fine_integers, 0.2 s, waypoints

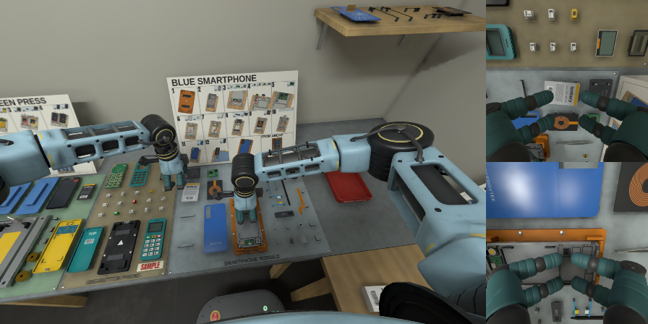R 397 -50 23, 0 0 -100, 100 -1 0, 9, tips 19 -12 109, 19 13 109, -19 13 109, -19 -12 108. L 512 157 75, 0 0 -100, 100 -2 0, 31, tips 19 23 109, 19 -24 109, -19 -24 109, -19 24 109. Base. Head -8 50. Camera 131 -10 600, 64 -8 -77, -13 -99 0
39688,-5043,2323,22340,22058,-28,862,1857,-1226,10859,1857,1256,10908,-1857,1284,10896,-1857,-1215,10844,51235,15724,7453,-22398,-22024,31,3069,1859,2322,10905,1857,-2368,10909,-1857,-2368,10893,-1857,2350,10871,0,0,0,-1315,8724

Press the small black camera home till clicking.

39382,-5058,2274,22346,22058,-21,1245,1857,-1526,10959,1857,1556,10908,-1857,1484,10896,-1857,-1515,10944,51187,15673,7497,-22396,-22022,28,3056,1859,2326,10899,1857,-2374,10899,-1857,-2376,10883,-1857,2358,10861,46,-26,2,-1314,8718
